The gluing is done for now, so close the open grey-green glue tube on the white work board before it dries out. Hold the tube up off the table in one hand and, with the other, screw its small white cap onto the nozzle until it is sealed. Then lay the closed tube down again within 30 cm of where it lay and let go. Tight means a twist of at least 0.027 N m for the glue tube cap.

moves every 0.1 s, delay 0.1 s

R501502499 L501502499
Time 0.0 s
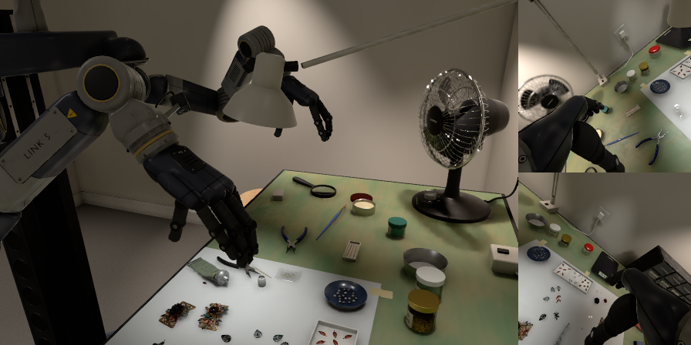C521 R480567362500600500592500460096t515488623i521606624m504606625r487607622l472604602e400564352 L522560472500600500408500540096t515512623i521394624m504394625r487393622l472396602e479555541

R502500499 L502500499
R501494499e496493498 L501494499e498492504
R501487500e496486498 L501487499e498485505
R501482500e497481498 L501482500e498480504
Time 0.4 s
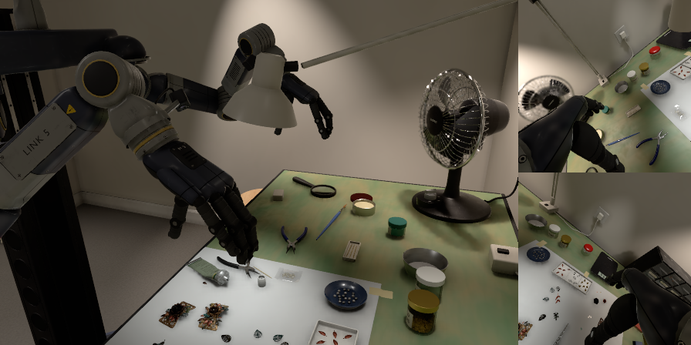C521 R480563362500600500592500460096t515488623i521606624m504606625r487607622l472604602e400561352 L522557472500600500408500540096t515512623i521394624m504394625r487393622l472396602e479552541

R501478500e498478498 L501478500e499478503
R502477499e498477498 L502477499e499477503
R502479499e497478498 L502479499e499477504
R502483499e496481499 L502483499e498480505
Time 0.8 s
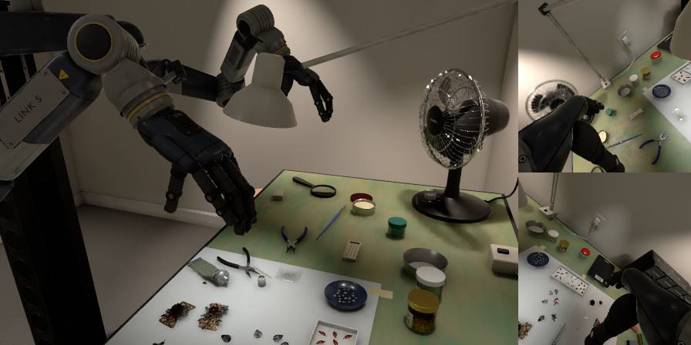C521 R480553362500600500592500460096t515488623i521606624m504606625r487607622l472604602e401551352 L522546472500600500408500540096t515512623i521394624m504394625r487393622l472396602e480542541

R502482499e496481499 L502482499e498480504
R502481499e496480498 L501481499e498479504
R501481499e496480498 L501481499e498479505
R501483499e496481498 L502483500e498480505
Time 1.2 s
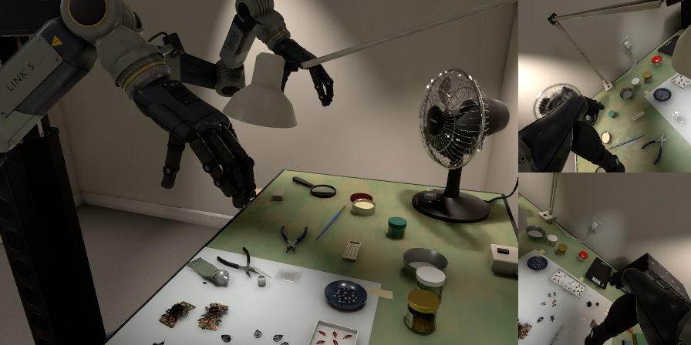C521 R480544362500600500592500460096t515488623i521606624m504606625r487607622l472604602e401542352 L522537472500600500408500540096t515512623i521394624m504394625r487393622l472396602e480533541

R502484500e496482498 L502484500e498481505
R502485500e496483499 L502485499e497483505
R502483499e495482499 L502483499e497481504
R502483499e495481499 L501483499e497480505
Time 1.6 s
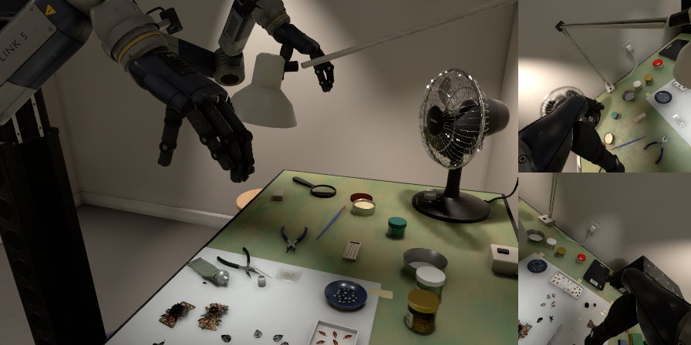C521 R480536362500600500592500460096t515488623i521606624m504606625r487607622l472604602e400534352 L522529472500600500408500540096t515512623i521394624m504394625r487393622l472396602e480525541

R501487499e493484499 L501486499e496482506
R501493499e494490499 L501493499
L502499499
hold
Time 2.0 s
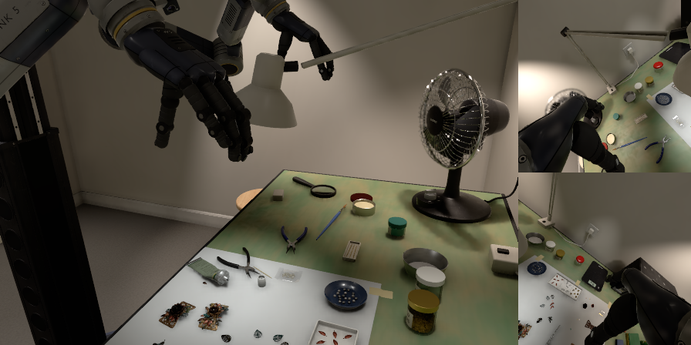C521 R480532362500600500592500460096t515488623i521606624m504606625r487607622l472604602e400529352 L522525472500600500408500540096t515512623i521394624m504394625r487393622l472396602e479520541

hold
hold
hold
hold
Li501500500r500507501l500501501
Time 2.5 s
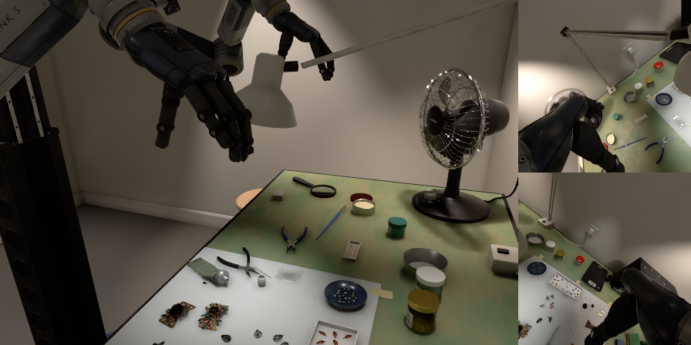C521 R480532362500600500592500460096t515488623i521606624m504606625r487607622l472604602e400529352 L522525472500600500408500540096t515512623i521394624m504394625r487393622l472396602e479520541

Li502500500m501500500r500533498l502518507
Lm502500500r502561474l505549500
Li502500500r502555453l507563474
Lr504531452l505544454
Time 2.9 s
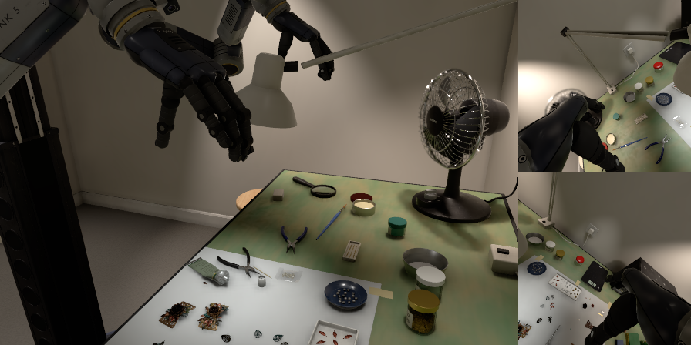C521 R480532362500600500592500460096t515488623i521606624m504606625r487607622l472604602e400529352 L522525472500600500408500540096t515512623i523394624m505394625r486444609l473432608e479520541

Lr502506471l503515461
Lr500501491l501500482
Lr500500495l501499493
Rm500499500
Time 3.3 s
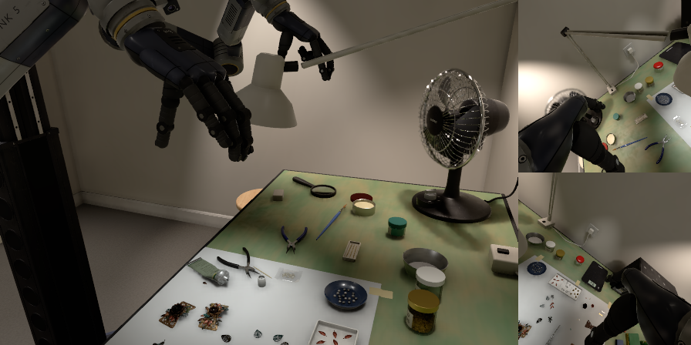C521 R480532362500600500592500460096t515488623i521606624m504606625r487607622l472604602e400529352 L522525472500600500408500540096t515512623i524395624m506394625r490460570l478461563e479520541

Ri498500500m500488501r500494501l500499500 Lr500500498l500500498
Ri496500500m500457488r500467498l502482507 Lr500500499l500500499
Ri495500500m502442464r502438474l505451500
Rm502456455r502445453l507438474
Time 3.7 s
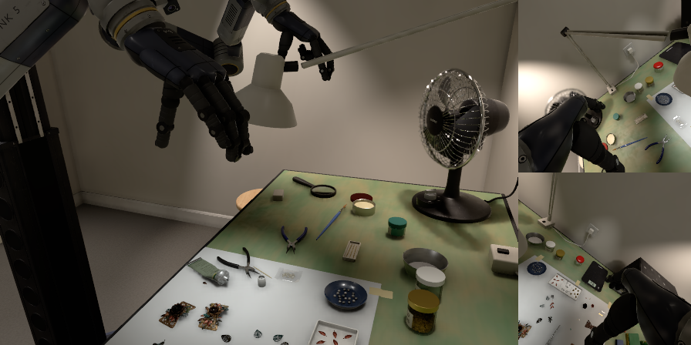C521 R480532362500600500592500460088t515488623i518605624m504576621r487585622l473594607e400529352 L522525472500600500408500540096t515512623i524395624m506394625r490460567l479461560e479520541

Ri498500500m502480465r503469452l505456455
Rl503484459
Rm500498493l500499479
Rm500500495l500500494
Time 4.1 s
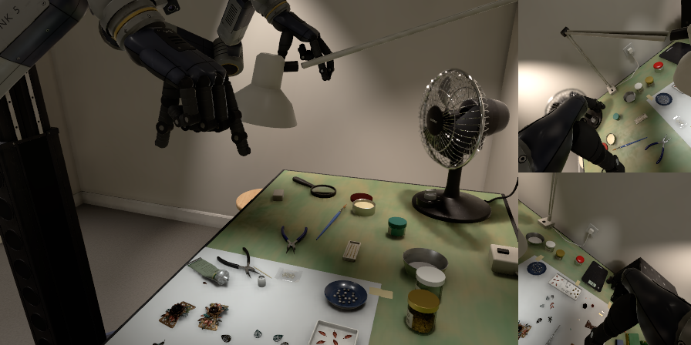C521 R480532362500600500592500460072t515488623i516605624m506544578r490540571l478539564e400529352 L522525472500600500408500540096t515512623i524395624m506394625r490460566l479461560e479520541

R501505500500498500500t500507501i500493501m500500497r500501496l501500498 L500505499500499500500t500493501i500510501m500508500
R499513503500495500500t500512501i500489501 L497514498500498500500t500488501i500515501m500512500
R497522505500492500500t500513501i500488501 L493524498499496500500t500488501i500514500m500512500
R495531507500489500500t500513500i500487500 L490534497499494500500t500487500i500511500m500512500
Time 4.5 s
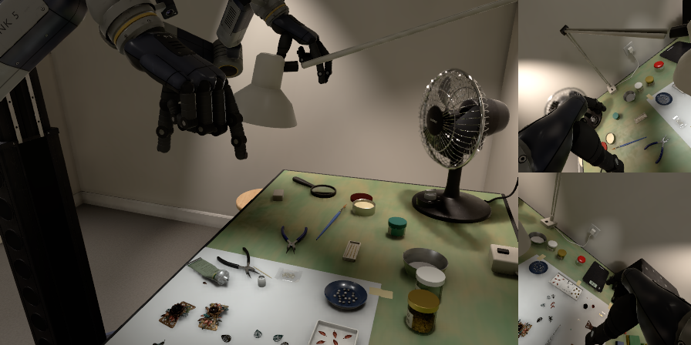C521 R479535363500600499594500465058t515497624i516596625m506544574r490540567l479539560e397533353 L521529472501600500407500538083t515503624i524407626m506403625r490460566l479461560e477524542

R494536509500486500500t500513500i500486500 L488541497499492500500t500488500i500512500m500512500
R494540510501484500500t500513500i500487500 L486545496499491500500t500487500i500506500m500512500e480529507
R493543510501483500500t500513500i500487500 L485547496499491500500t500495500i500505500m500505500e477529507
R492544510500483501500t500511500i500495500 L485547496498492500500t500496500i500502500m500505500e475530506
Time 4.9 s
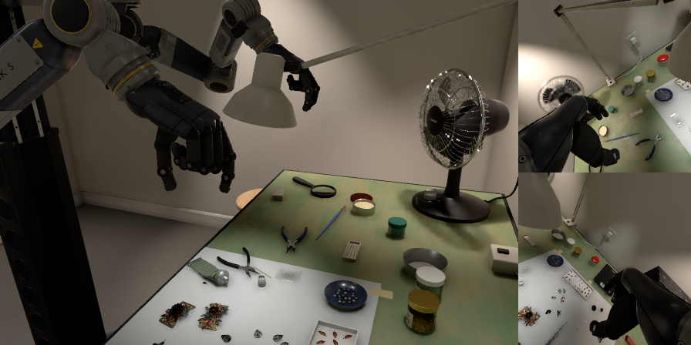C521 R476551367500600500599500486035t515512624i516580625m506544574r490540567l479539560e388545358 L514547471501600498403501526056t515489624i524418625m506417625r490460566l479461560e470537543

R493543510500484500500i500495500e472522513 L485547496498492500500m500501500r500500499e473530504
R493542510500484500500t500501500i500497500 L486547496499491500500t500490499i499506499m500505499r500500498l500500498e471529502
R492543510500483500500t500498500i499500500 L486547496499491500500t500499500i500501500m500501500r500500499l500500499e470528500
R492544510500483500500t500505499i500494499m500500499r500500498l500500499 L485547495499491500500r500500501l501500500e468527500
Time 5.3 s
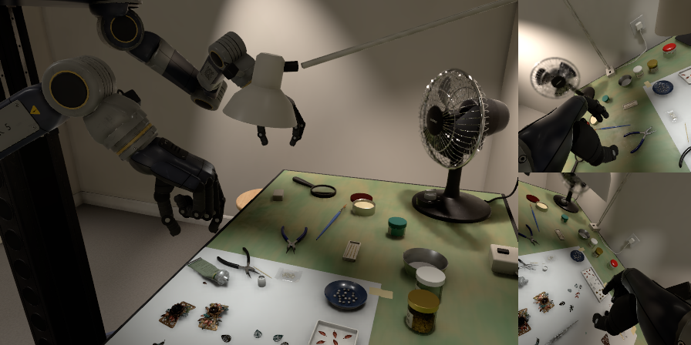C521 R472570372500600499599500512024t515520624i516574625m506543574r490540567l479539560e379553364 L507567469502600496401502513046t515483624i523423625m506421625r490460565l479461559e459549542

R493543510500483500500t500502500i500499500m501500500r500500499 L484546493499490500500r500500501l500500501e468525497
R493542511500483500500t500506499i500494499m500500499 L482545489498489500500i500499500l500500501e470523492
R493541510501484501500t500499500i500501500m500500501 L480542483498488500500e474522487
R494537509501486501500l500500501 L479538478498485500500e478521479
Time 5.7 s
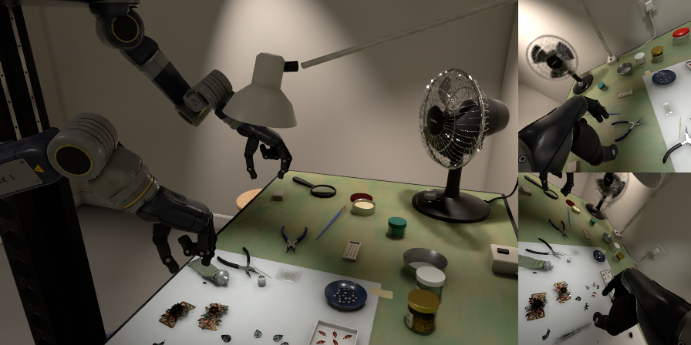C521 R468588378500600500593500537018t515523624i515570625m506543574r490540566l479539559e373558370 L499587466502600493400502497050t515486624i524421625m506421625r490460566l478461560e448559538

R496531507500489500500 L478533473498484500500e482519473
R497524504500492500500i499501501 L478527469498483499500e486516468
R498515503500494500500 L478522467498483499500e492512465
R500507501 L478519466498483500500e499507465
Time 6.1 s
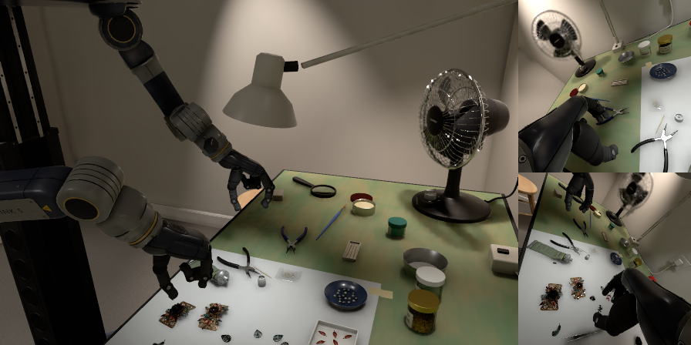C521 R465600381500600500586500551021t515522624i515573625m506543575r490540566l478539560e372560372 L488600454505599491404502472050t515486624i524421625m506421625r490460566l478461560e444566522

L478517466497483500500e504502463
R502502499 L479516465497483500500e506499462
L479516467498483500500e505497461
L481515469498485500500e502496464
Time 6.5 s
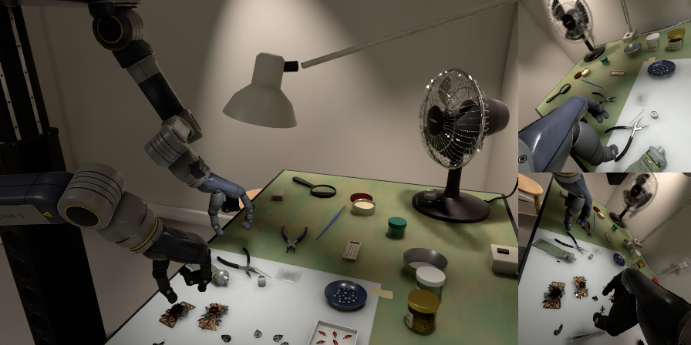C521 R465600381500600500585500552021t515522624i515573626m506543575r490540566l478539560e372560372 L478607439508599489415501448050t515486624i524421625m506421625r490460566l478461560e448565504

L484512474497488500500e499496471
L488509481498491500500
L493506488499495500500
L498504495499498500500
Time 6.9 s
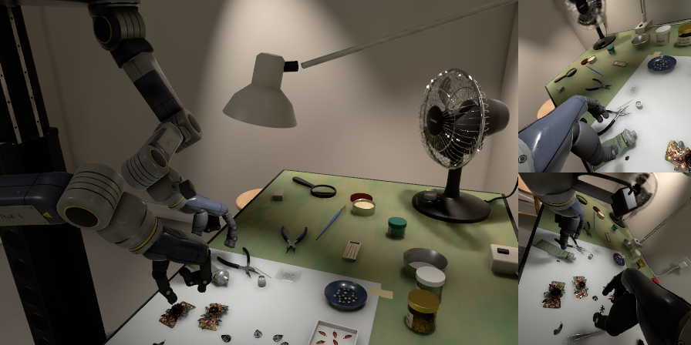C521 R465600380500600500585500552021t515522624i515573626m506543575r490540566l478539560e372560372 L471611429511599488425501434050t515486624i524421625m506421625r490460566l478461560e448562493

hold
hold
hold
hold
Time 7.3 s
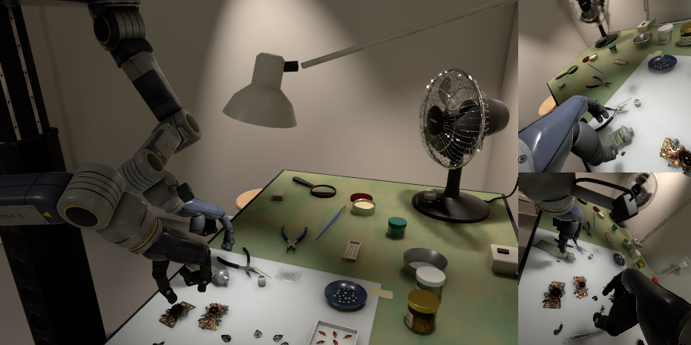C521 R465600381500600500585500552021t515522624i515573626m506543575r490540566l478539560e372560372 L471611428511599487426500433050t515486624i524421625m506421625r490460566l478461560e448562493

hold
R503503500 L502503499
R504504500 L503504499
hold
hold
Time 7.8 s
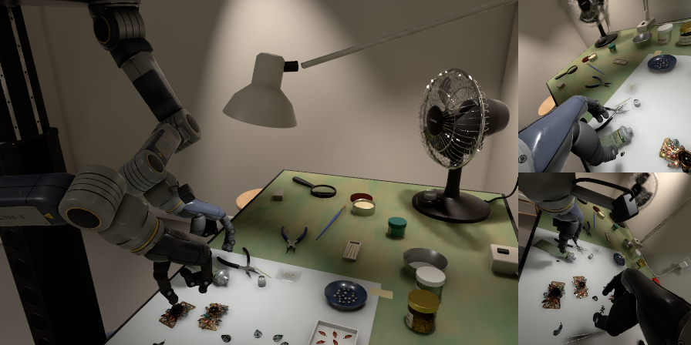C521 R466601381500600500585500552021t515522624i515573626m506543575r490540566l478539560e373560372 L471612428511599487426500433050t515486624i524421625m506421625r490460566l478461560e448562492

hold
L504510496t500499500
L507519492501499501500t500495500i500502500m500502500r500500499l500500499
L507521492t500497500i500503500m500503500r500499500l501500500
L505520494t500496500i500502500
